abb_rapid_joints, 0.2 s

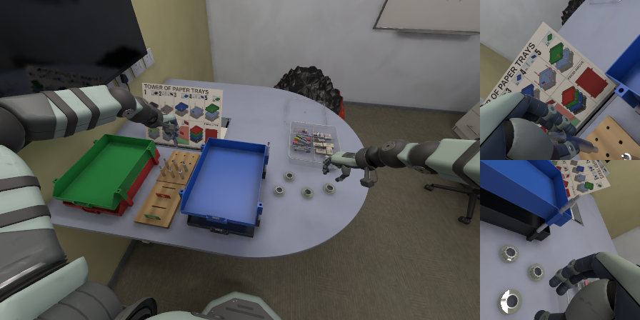R joints 133 29 10 94 -7 -22 -63, 563 -223 202, -1 0 -100, 67 74 -1, 29, tips 13 18 104, 20 60 106, 6 60 105, -9 34 55. L joints 134 43 26 86 31 -8 -44, 610 362 244, 1 -1 -100, -100 -3 -1, 6, tips 13 -30 104, 21 -46 105, 5 -50 105, -9 -34 50. Torso joints 726. Base. Camera 132 15 707, 65 12 -75, 19 -98 0
T_ROB_R: MoveAbsJ [133.1,28.8,9.8,93.6,-7.3,-22.4,-63.1], vmax, fine, tool0;
T_ROB_R: g_MoveTo 29.4;
T_ROB_R: Set_thumb [12.9,18.5,104.0];
T_ROB_R: Set_index [19.8,60.4,105.5];
T_ROB_R: Set_middle [5.6,60.5,105.0];
T_ROB_R: Set_ring [-8.6,34.1,55.3];
T_ROB_L: MoveAbsJ [133.9,43.0,26.4,85.6,31.3,-7.7,-44.0], vmax, fine, tool0;
T_ROB_L: g_MoveTo 5.7;
T_ROB_L: Set_thumb [12.5,-29.8,103.9];
T_ROB_L: Set_index [20.6,-46.1,104.9];
T_ROB_L: Set_middle [5.3,-50.2,104.7];
T_ROB_L: Set_ring [-8.6,-34.3,49.5];
Set_torso [725.9];
Set_base [0.0,0.0,0.0];

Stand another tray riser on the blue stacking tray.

T_ROB_R: MoveAbsJ [133.0,28.8,9.9,93.5,-7.3,-22.4,-63.1], vmax, fine, tool0;
T_ROB_R: g_MoveTo 29.6;
T_ROB_R: Set_thumb [13.0,18.7,104.6];
T_ROB_R: Set_index [19.8,60.6,105.5];
T_ROB_R: Set_middle [5.6,60.5,105.1];
T_ROB_R: Set_ring [-8.6,34.1,55.4];
T_ROB_L: MoveAbsJ [139.0,42.1,27.7,96.4,34.0,-3.7,-39.8], vmax, fine, tool0;
T_ROB_L: g_MoveTo 0.0;
T_ROB_L: Set_thumb [13.5,-38.8,100.9];
T_ROB_L: Set_index [19.4,-42.3,103.4];
T_ROB_L: Set_middle [4.8,-44.9,102.8];
T_ROB_L: Set_ring [-8.6,-35.3,47.6];
Set_base [-0.2,-0.2,0.0];
